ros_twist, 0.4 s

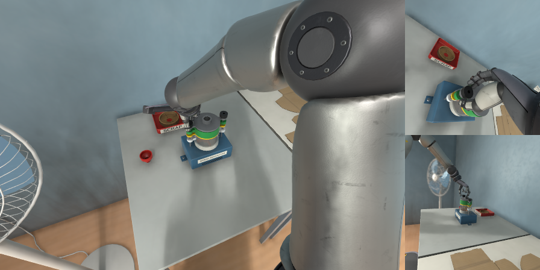R 530 -154 173, 0 -1 -100, 87 -50 0, 34, tips 13 16 105, 20 62 105, 5 62 105, -8 34 53. Base. Head -22 48. Camera 123 -31 581, 62 -26 -74, -38 -92 0

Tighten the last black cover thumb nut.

twist: {linear: {x: 0.000, y: 0.001, z: 0.000}, angular: {x: 0.00, y: 0.02, z: 1.41}}
gripper: {position: 0.033}
thumb: {thumb_x: 0.000, thumb_y: 0.000, thumb_z: 0.000}
index: {index_x: 0.000, index_y: 0.000, index_z: 0.000}
middle: {middle_x: 0.000, middle_y: 0.000, middle_z: 0.000}
ring: {ring_x: 0.000, ring_y: 0.000, ring_z: 0.000}
cmd_vel: {linear: {x: 0.000, y: 0.000}, angular: {z: 0.000}}
head: {pan: 0.00, tilt: 0.00}
